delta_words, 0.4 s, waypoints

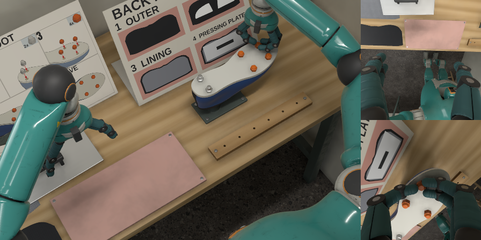R 169 1247 1000, 0 100 0, 94 0 -35, 6, tips 0 -13 130, 12 10 131, -12 11 132. L -246 1029 559, 0 100 0, 86 0 52, 126, tips 0 75 145, 12 -74 147, -12 -74 147. Base. Camera 1386, -3 85 52, 100 4 0

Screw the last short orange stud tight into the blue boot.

R up 4 away 1 ccw 4 open 4t500497500i500503500m500503500 L right 0
